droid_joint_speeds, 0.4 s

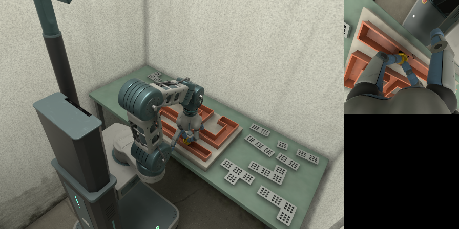R joints 103 -102 -17 137 1 57 -82, 258 -169 84, 5 -1 -100, 17 99 0, 6, tips 0 -13 156, 98 0 156, 0 13 156, -97 0 156. Torso joints 485. Base. Camera -384 -527 857, 61 43 -66, 62 -78 6

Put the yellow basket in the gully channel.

[0.20, -0.17, 0.23, -0.02, -0.01, -0.22, -0.03, 1.00, 0.000, 0.000, 0.000, 0.000, 0.000, 0.000, 0.000, 0.000, 0.000, 0.000, 0.000, 0.000, -0.001, 0.000, 0.000, 0.000]
